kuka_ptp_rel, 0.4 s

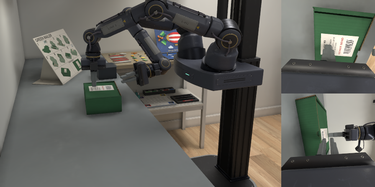R joints -2 82 19 120 2 -100 -127, 489 8 108, 97 18 -15, 16 -1 99, 11. L joints -18 74 0 48 -22 65 -66, 631 2 98, 3 0 -100, -100 8 -3, 0. Torso joints 572. Base. Camera 821 1408 530, -27 -91 -33, -96 29 -2

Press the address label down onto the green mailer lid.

R: PTP_REL {A1 -0.04, A2 0.10, A3 -0.02, A4 0.05, A5 0.02, A6 -0.14, A7 0.03}
L: PTP_REL {A1 -0.54, A2 -3.20, A3 -0.65, A4 9.97, A5 -0.73, A6 -6.36, A7 2.86}
L: GRIP(0.3)
